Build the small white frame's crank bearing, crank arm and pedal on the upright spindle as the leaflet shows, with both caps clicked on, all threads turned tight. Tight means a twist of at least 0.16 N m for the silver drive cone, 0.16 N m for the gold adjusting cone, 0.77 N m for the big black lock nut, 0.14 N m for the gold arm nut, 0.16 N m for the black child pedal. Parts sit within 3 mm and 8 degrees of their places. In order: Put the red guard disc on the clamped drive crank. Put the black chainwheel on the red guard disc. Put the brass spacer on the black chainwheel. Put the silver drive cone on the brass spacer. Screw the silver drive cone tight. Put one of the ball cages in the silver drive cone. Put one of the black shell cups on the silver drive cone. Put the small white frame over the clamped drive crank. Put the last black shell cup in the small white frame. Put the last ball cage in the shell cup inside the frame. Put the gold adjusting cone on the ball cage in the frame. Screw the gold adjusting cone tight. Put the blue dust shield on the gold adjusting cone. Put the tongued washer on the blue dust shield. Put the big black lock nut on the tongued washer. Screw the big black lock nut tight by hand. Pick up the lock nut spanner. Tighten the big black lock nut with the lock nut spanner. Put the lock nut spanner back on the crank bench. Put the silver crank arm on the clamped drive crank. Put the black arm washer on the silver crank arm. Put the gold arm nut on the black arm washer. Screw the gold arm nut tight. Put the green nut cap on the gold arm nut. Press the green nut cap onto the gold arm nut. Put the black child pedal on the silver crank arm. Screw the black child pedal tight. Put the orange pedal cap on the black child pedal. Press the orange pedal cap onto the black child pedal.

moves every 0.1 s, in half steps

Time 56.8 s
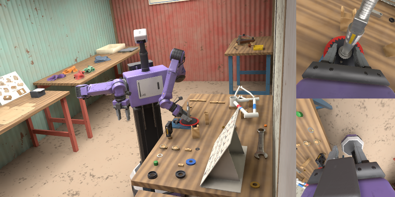C520 R436679646500600500407500537051e368640694 L545719705576564489485500401053e534607725

L502498501500476500500
L502498504500450500500e504512488
L501498506500422500500
L500498507500398500500e513528477
L497498508500386500500
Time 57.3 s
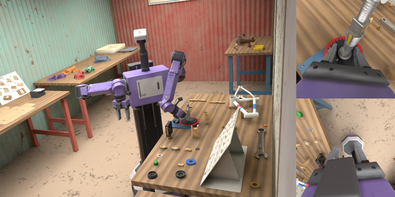C520 R436679647500600500407500537051e368640694 L545719706573564523530500405053e534610722

L494500508499378502500e534534476
L494500508499376502500e545532477
L492502507500378500500e559530482
L491500506502382501500
L490502503502394501500
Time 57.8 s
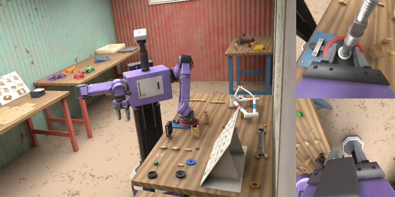C520 R436679646500600500407500537051e368640694 L543719707522565573596500471053e545617717

L492500501500412500500
L494502501500434500500
L496500499500454500500
L497500500499472502500
L499500502500486500500
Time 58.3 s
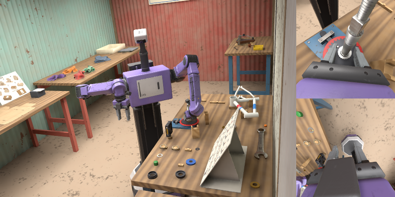C520 R436679646500600500407500537051e368640694 L542719707482565574597500524053e555618719

L499500502500496500460
L500500500500500500460
L502500501500500500460
L502500501500500500500
L502500501500508500500
L502500501500522500500
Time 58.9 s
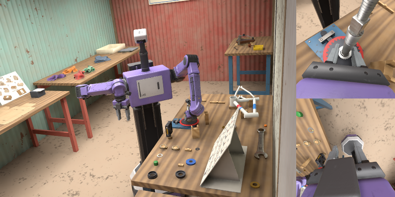C520 R436679646500600500407500537051e368640694 L542719707482565574597500524040e555618719

L503500502500544500500
L506500502500570500500
L509500502500592500500e439494491
L508500499500606500500e437488497
L508500499500610500500
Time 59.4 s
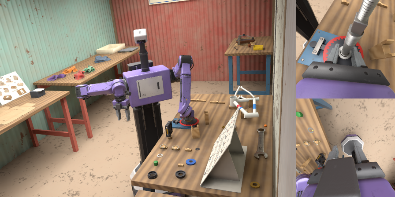C520 R436679646500600500407500537051e368640694 L543719707525565572594500467040e544617717

L508500496500610500500
L508500496501610498500e455472519
L506500495501610498500e467470523
L505500494501608498500e478468526
L505500494502604501500e484468528
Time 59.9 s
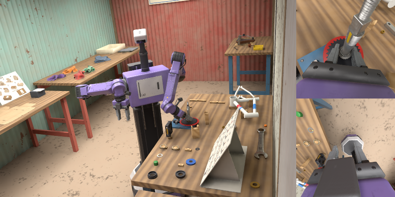C520 R436679646500600500407500537051e368640694 L545719706570564531541499409040e534611722

L502500494502590501500e492472524
L501500496503566500500
L501500498503540500500
hold
hold
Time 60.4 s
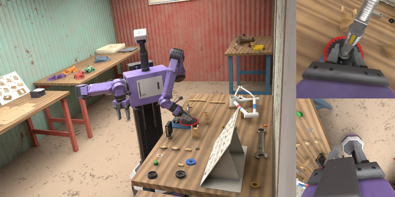C520 R436679646500600500407500537051e368640694 L545719705576564488485499401040e533606725

hold
hold
hold
L502500501500500500513
hold
hold
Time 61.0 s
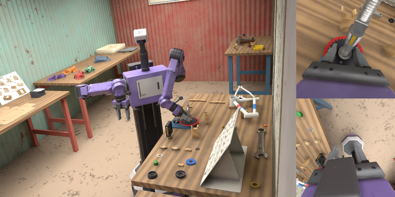C520 R436679646500600500407500537051e368640694 L545719705575564488485499401053e533606726

L500500500503500500500
L500500500503496500500
L499500502500480500500
L500498503500458500500
L501498506500428500500e506520482
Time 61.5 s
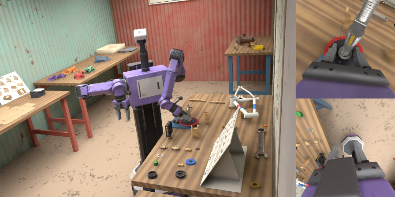C520 R436679647500600500407500537051e368640694 L545719705576564502502500400053e532607725

L500498507500402500500
L498500509500386500500e520536470
L494500508500378500500e530536470
L493502510500376500500e545536474
L491502508500376500500e555532481
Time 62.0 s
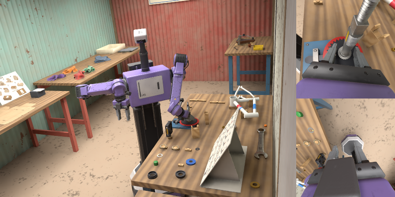C520 R436679646500600500407500537051e368640694 L544719707545564562582499442053e538614719

L491502506499376502500e567526491
L490500503499378502500e579516502
L492500501500386503500
L492500501502398501500
L493500500502414501500
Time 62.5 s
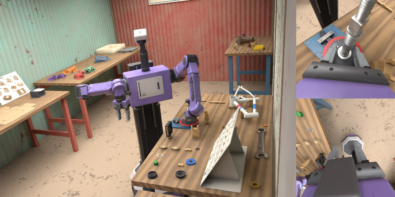C520 R436679646500600500407500537051e368640694 L542719707478564573596500529053e555618719

L494500498500432500500
L495500496500450500500
L497500498500464500500
L498500499500480500500
L500500500500492500460
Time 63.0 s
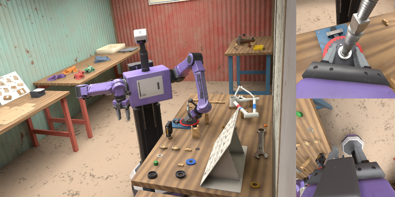C520 R436679646500600500407500537051e368640694 L541719707455564562581500559053e563617724

L499500502500498500460
L499500502500500500460
hold
L500500503500504500500
L500500503500514500500
L503500502500530500500
